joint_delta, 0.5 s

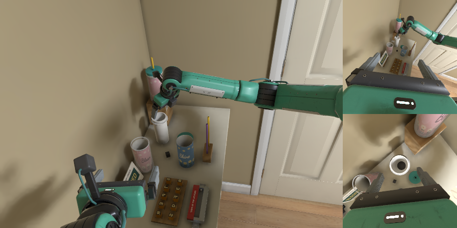R joints 56 36 -37 71 -142 88 39, 780 -424 209, 37 -16 -92, -41 -91 -1, 95. L joints 59 33 -27 103 -87 77 -18, 626 107 487, 25 -86 -45, -96 -29 3, 110. Torso joints 721. Base. Camera 385 386 926, 31 -71 -64, -94 -32 -10

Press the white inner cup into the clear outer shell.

R520470485402488444465500 L500500500501500500500500 B500500500
